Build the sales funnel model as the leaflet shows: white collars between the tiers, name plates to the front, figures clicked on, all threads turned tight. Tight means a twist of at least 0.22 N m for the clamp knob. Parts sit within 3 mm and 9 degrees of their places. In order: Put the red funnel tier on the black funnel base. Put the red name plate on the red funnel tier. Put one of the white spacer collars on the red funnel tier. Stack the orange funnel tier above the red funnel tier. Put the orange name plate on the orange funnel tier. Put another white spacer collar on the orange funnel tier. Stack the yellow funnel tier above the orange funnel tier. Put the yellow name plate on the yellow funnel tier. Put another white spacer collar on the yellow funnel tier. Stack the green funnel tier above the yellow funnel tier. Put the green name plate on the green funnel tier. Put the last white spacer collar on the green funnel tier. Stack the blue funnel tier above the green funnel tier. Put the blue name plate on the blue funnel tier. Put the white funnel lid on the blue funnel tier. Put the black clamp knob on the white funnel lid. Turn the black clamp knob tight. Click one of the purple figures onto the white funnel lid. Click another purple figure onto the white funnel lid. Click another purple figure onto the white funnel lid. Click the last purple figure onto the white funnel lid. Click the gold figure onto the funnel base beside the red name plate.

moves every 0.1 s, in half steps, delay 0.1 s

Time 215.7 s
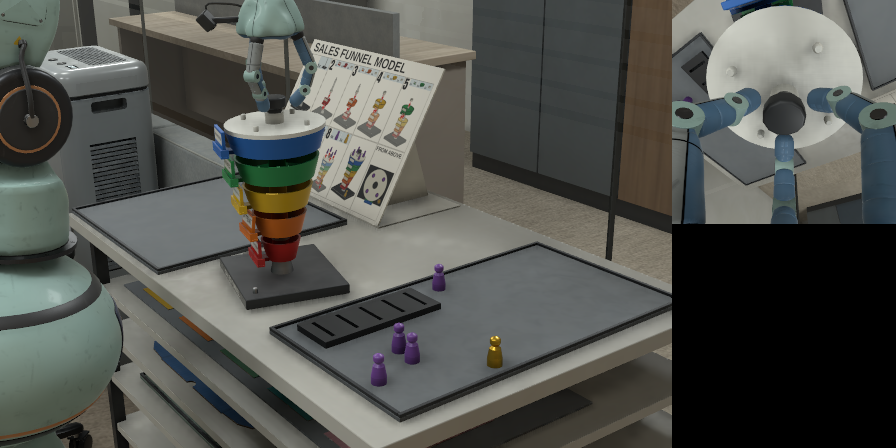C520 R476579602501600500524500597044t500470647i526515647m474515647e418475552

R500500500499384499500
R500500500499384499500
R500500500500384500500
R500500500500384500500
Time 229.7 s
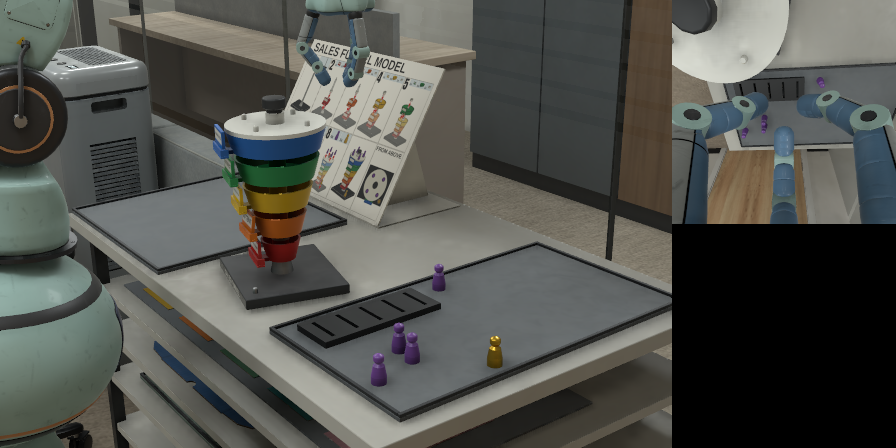C520 R506574594499600500600501502027t500477646i518511645m482510645e436482558

R562610485500506497500
R552614487500506497500m499501500
R551616486500506497500
R552616487500508497500
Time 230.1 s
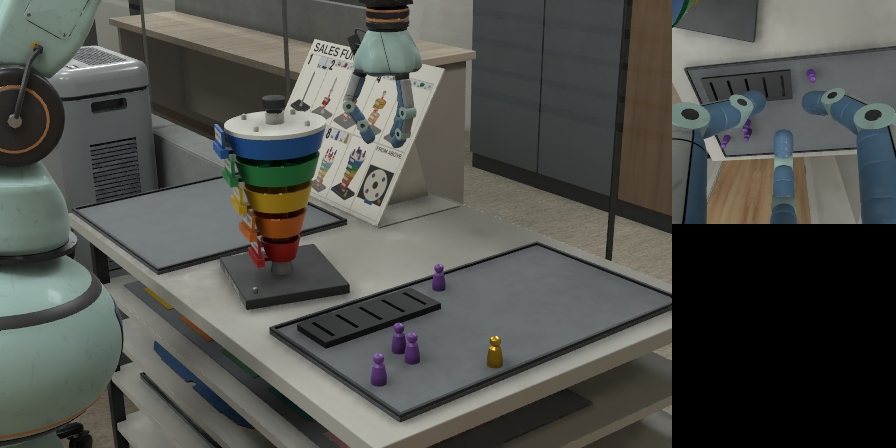C520 R520597591499600499600501497035t500474646i522513646m478512647e453492563

R549616487501508499500
R548614488501506499500
R545602488500504497500
R535582493500504497500
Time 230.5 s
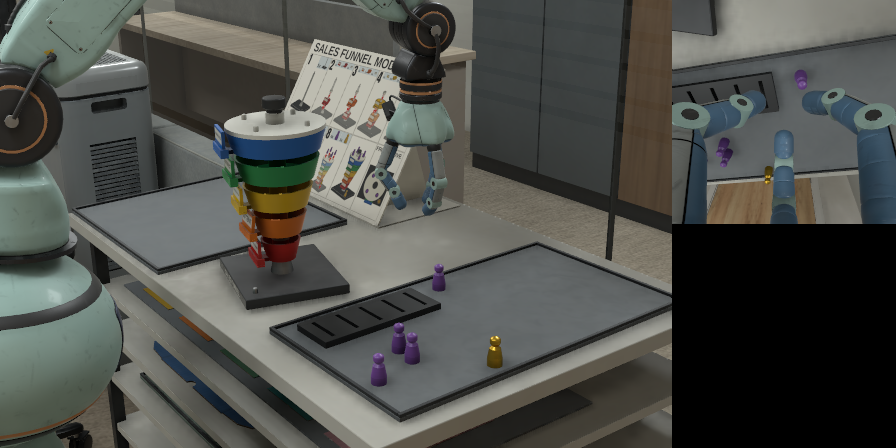C520 R531621588499600500600501492035t500474646i522513646m478513647e468507566

R525558494500504497500
R511530497
R501510499
hold
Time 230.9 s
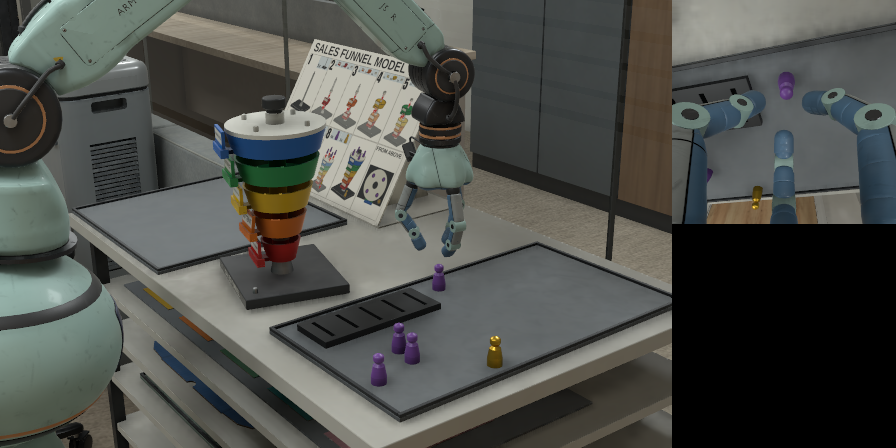C520 R535631587500600500600500490035t500474646i522513646m478513647e472512566

hold
R501516501
R501532504
R501546504501500499500
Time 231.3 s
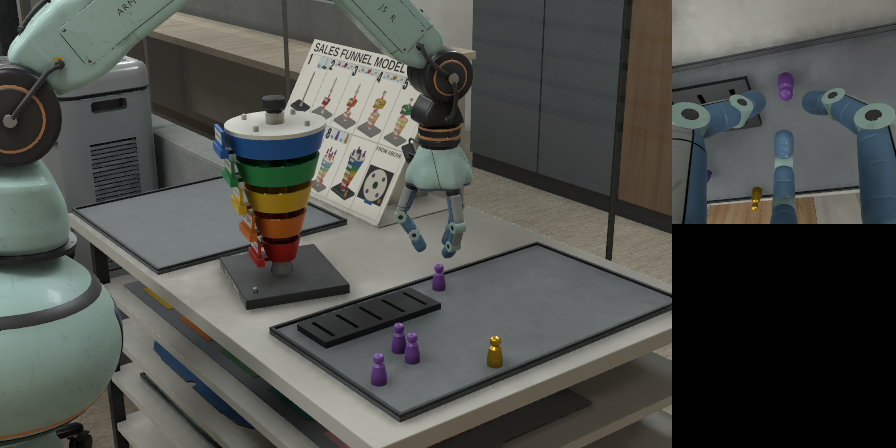C520 R535634587500600500600500490035t500474646i522513646m478513647e474514567

R500552503
R500546500
R500534500
R500518500
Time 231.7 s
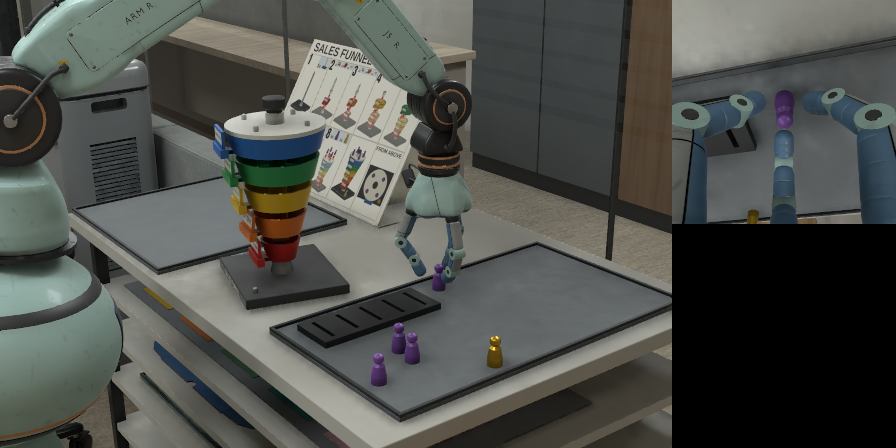C520 R536643588501600500600499490035t500474646i522513646m478513647e477520568

hold
hold
hold
Rt500504500i497498500m505497500
hold
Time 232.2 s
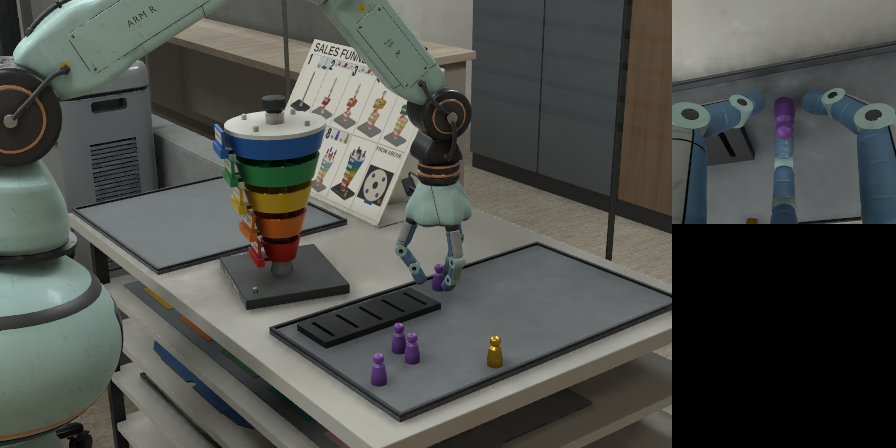C520 R535645588501600500600499490035t500475646i522513646m478513647e477520568

Rt500504500i497498500
Rt500504500i496498500m505497500
Rt500504500i496498500m505497500
Rt500504500i496498500m505497500
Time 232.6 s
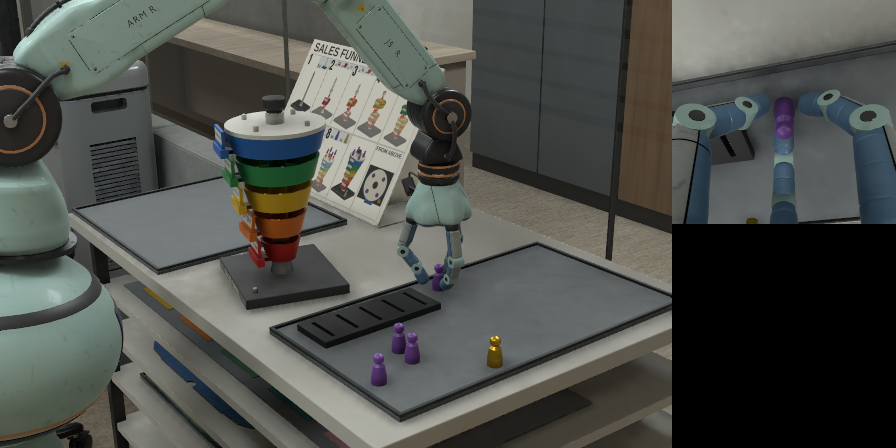C520 R535645588501600500600499490024t500480646i518511646m484509647e477520568

Rt500504500i496498500m505497499
Rt500504500i496498500m505497499
Rt500504500i496498500m505497500
Rt500504498i495496497m506497497
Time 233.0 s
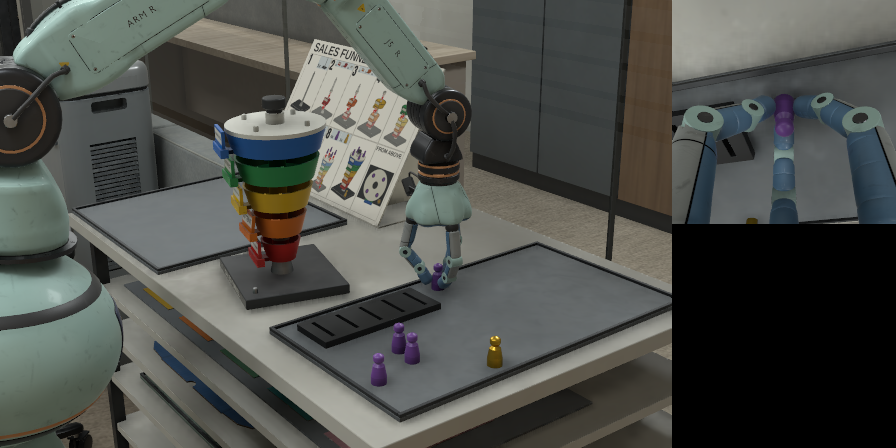C520 R535645588501600500600499490015t500484647i514509647m488507647e477520568

Rt500515492i481489488m519489487
Rt500524484i470482476m530483474
Rt500527482i467481472m532482471
hold
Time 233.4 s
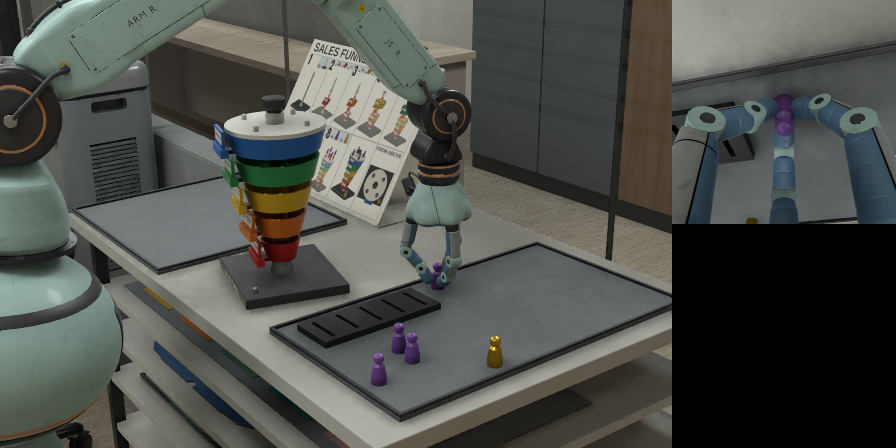C520 R535645588501600500600499490010t500486645i513508646m491506645e477520568

Ri468481473m530482473
Rt500525484
hold
R500486500
R500462500
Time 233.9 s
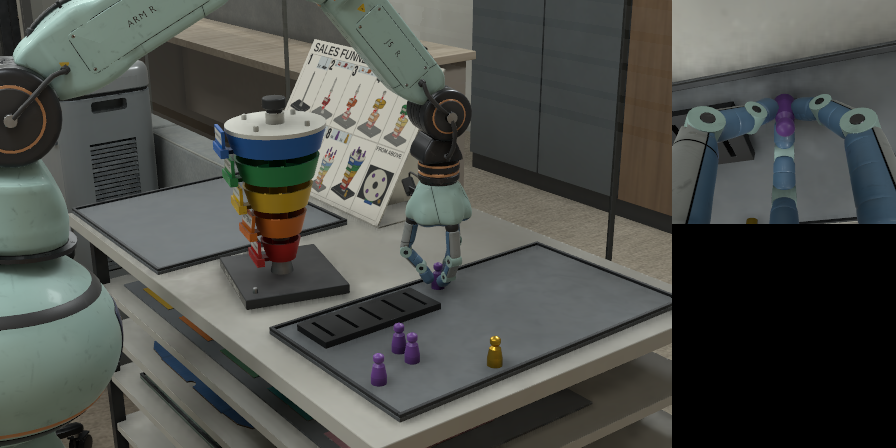C520 R535645588501600500600499490010t500486645i512508646m491506645e477519568

R500434500500502500500
R500406500
R500386500500504500500
R500376500500506500500
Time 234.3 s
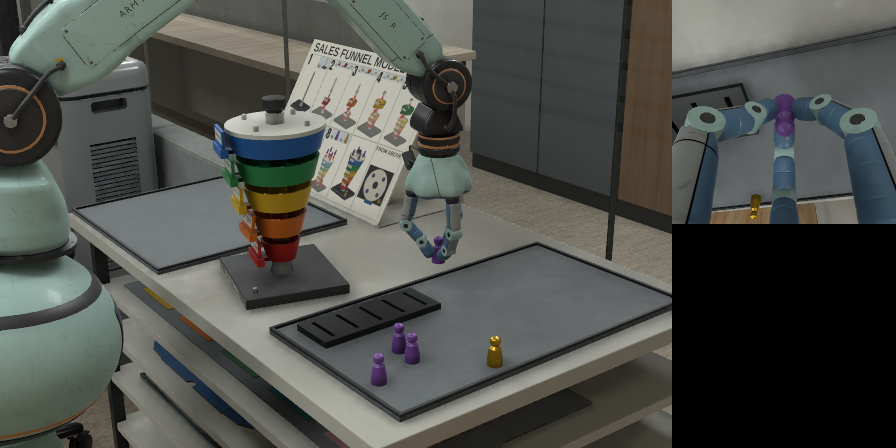C520 R536628588501600500599499489010t500486645i512508646m491506645e470508566

R499376499500508503500
R500374500500508503500
R499374501500508500500
R497376503500508500500
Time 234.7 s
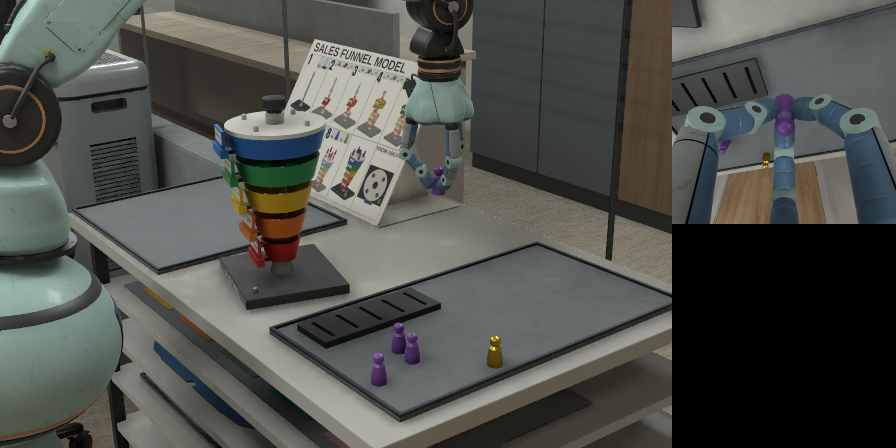C520 R535601587501600501599499483010t500486645i512508646m491506645e460497562

R490374504499508501500
R477376506499510501500
R458386512501510501500
R432400517501510501500
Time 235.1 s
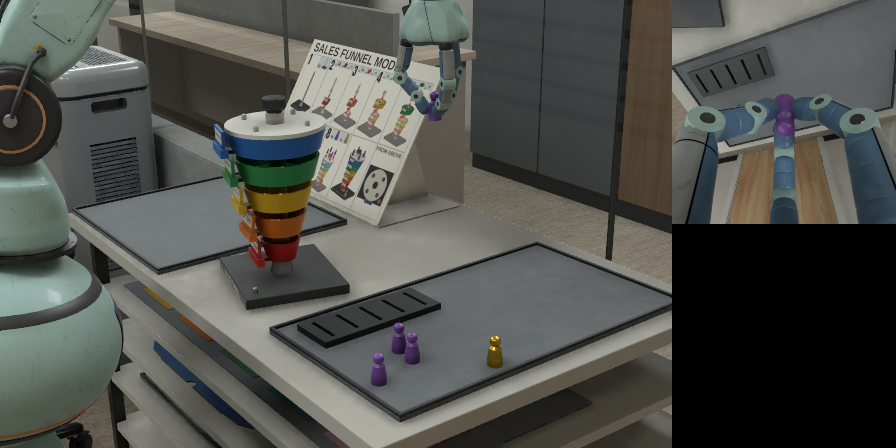C520 R532574589502600501597499477010t500486645i512508646m491506645e449489560

R411420522500510500500
R394444528500510500500
R384466532500510503500
R379484532500510503500i469480472
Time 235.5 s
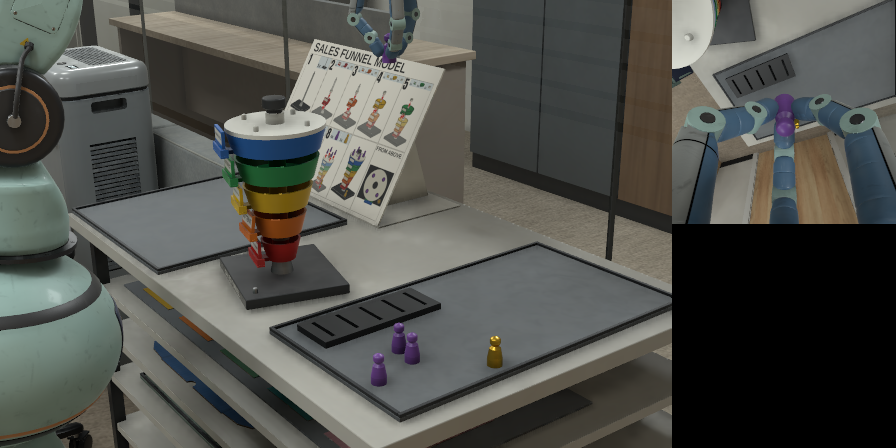C520 R512558594502600501595498470010t500486645i512508646m491506645e430479556

R379496532500508503500
R376500532501508501500
R379508532501508501500
R377518531500508503500
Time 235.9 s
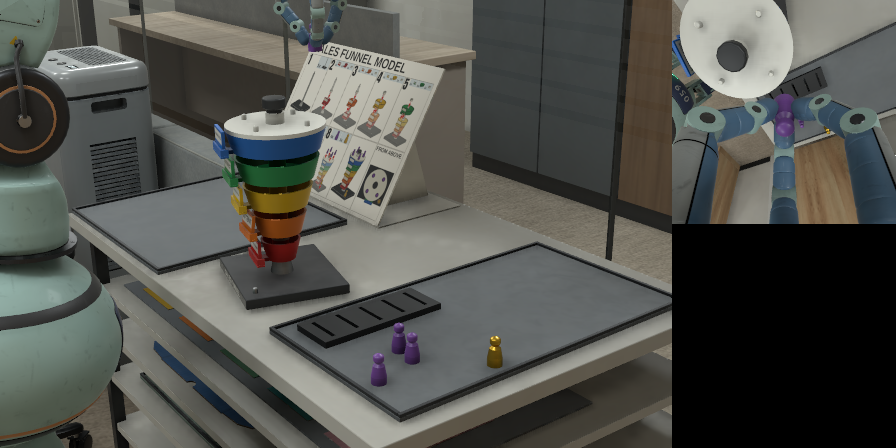C520 R485557600502600501593498463010t500486645i512508645m491505645e414474548

R394542528500510503500
R422572522501510501500
R456582513501508501500
R480570506
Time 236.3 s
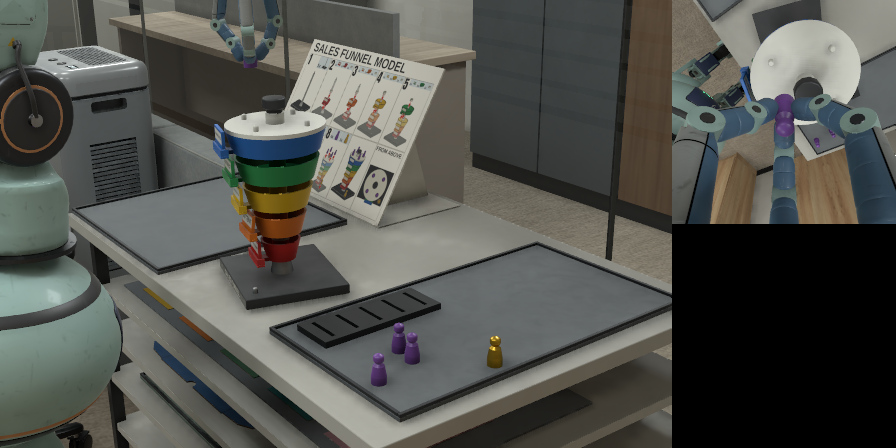C520 R465568605503600501590498457010t500486645i512508645m491505645e410473545

R493546501501502501500
R497522500501502501500
hold
hold
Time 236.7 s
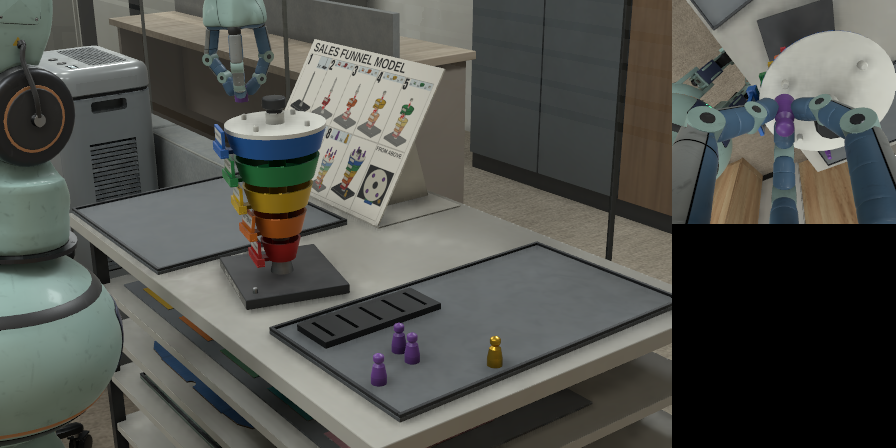C520 R464576606502600501589499455010t500486645i512508645m491505645e412474547

hold
R503512506
R503524511
R501524510503500500500
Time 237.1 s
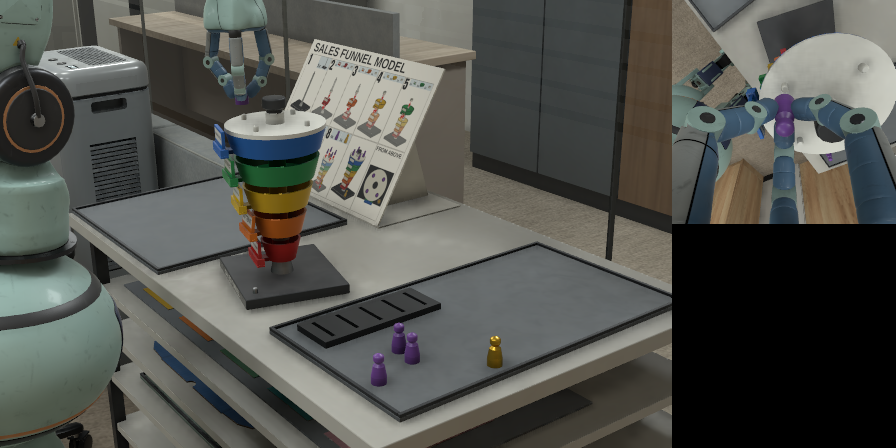C520 R464578607502600501589499455010t500486645i512508645m491505645e413474548

R500520506
R500516500
R500514500
R500512500
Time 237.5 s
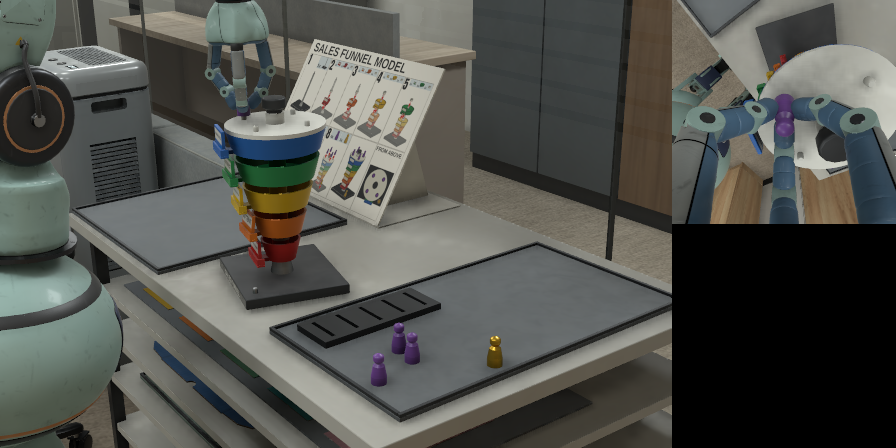C520 R464582607502600502589500455010t500486645i512508645m491505645e415474550

R500512500
R500508500
hold
R500500500
R500498500
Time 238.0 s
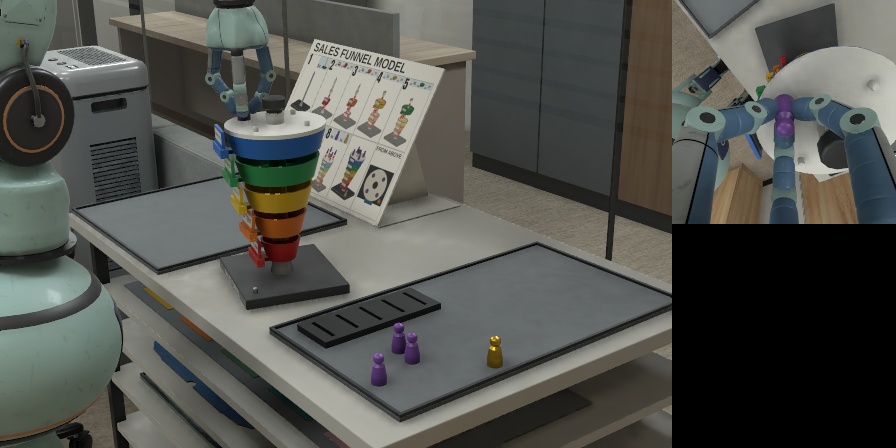C520 R464583607502600503589500455010t500486645i512508645m491505645e415474550

R500494500
R500492500
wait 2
Rt500513493i483488489m517490489
Rt500501500i499500500m501500500
Rt500498500i502501500m498501500
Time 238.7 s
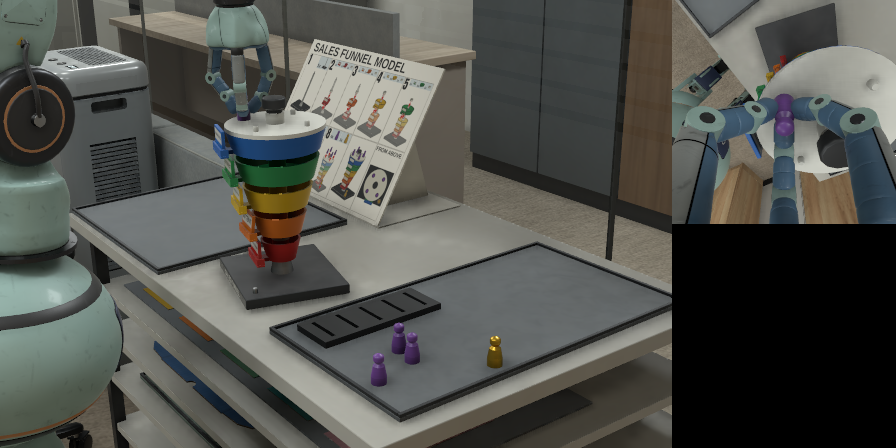C520 R464583607502600502589500455012t500485646i513508646m490506646e415474550

R500494500t500496500i503502500m497502500
Rt500491499i508504499m490506499
Rt500490500i508504500m489507500
Rt500494501m491505501
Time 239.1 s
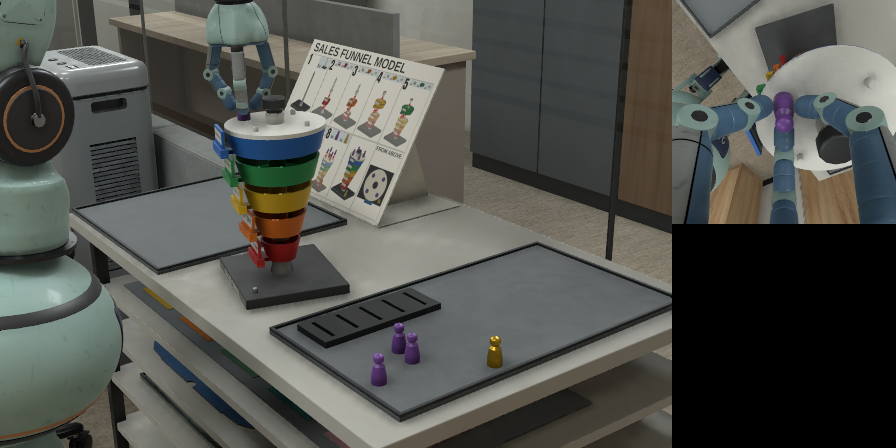C520 R464582608502600503589500455027t500477645i519511646m483510645e414474550

Ri503501501
Rt500500501
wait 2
R500476500
R501452496
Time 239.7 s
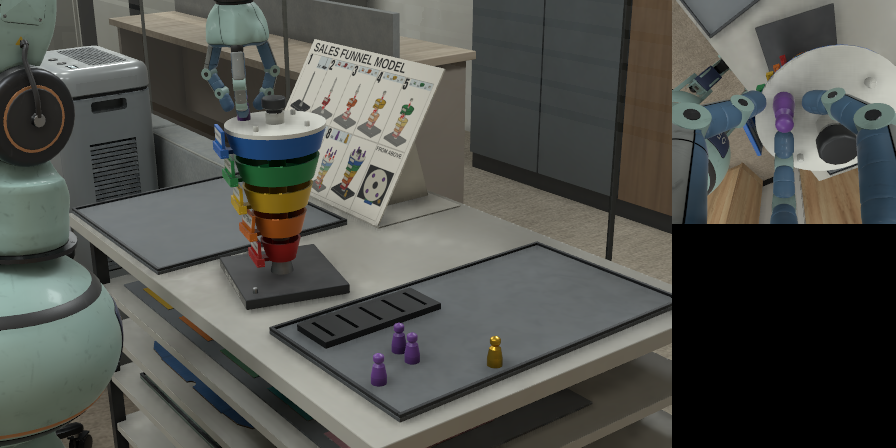C520 R464582607501600502589500455034t500475647i522513647m478513647e414474549

R503438472500504500500
R508440441499510501500
R515452411499516501500
R522474392499520501500
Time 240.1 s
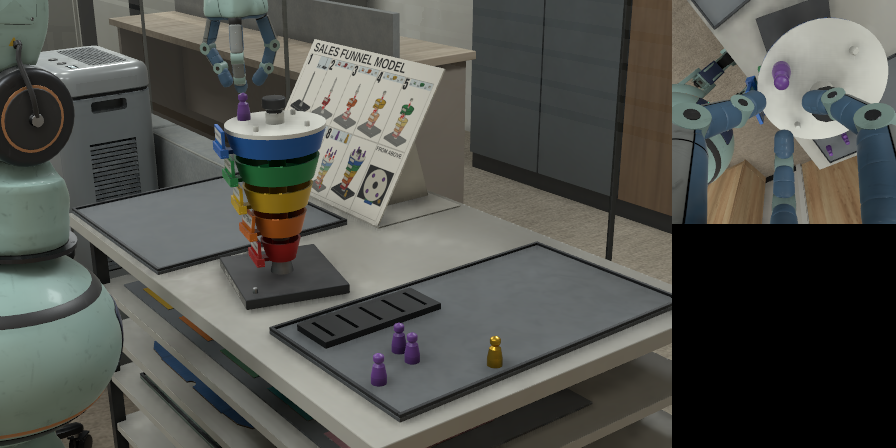C520 R466569599501600503587500451034t500475647i522513647m478513647e405473541

R535508394497522500500
R549540405497524500500
R560566422496522501500
R565582435496520501500
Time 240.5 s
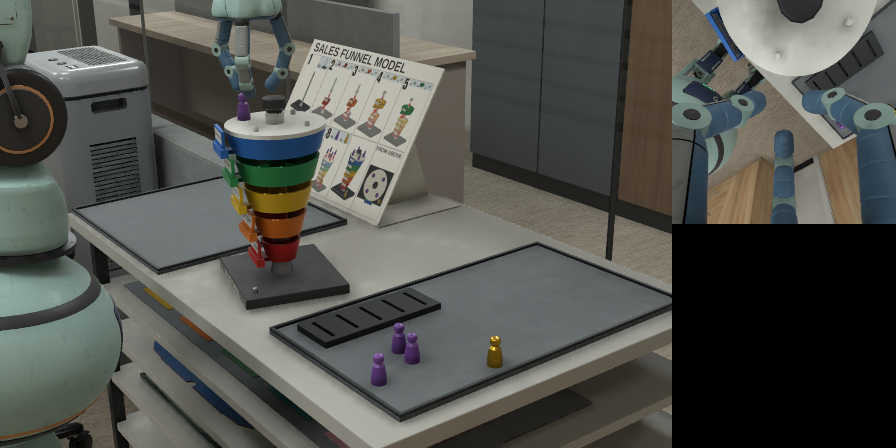C520 R474573577501600503578501437034t500475647i522513647m478513647e404473543

R567590440497520500500
R566592442499520499500
R566590442499520499500
R563588442496520499500
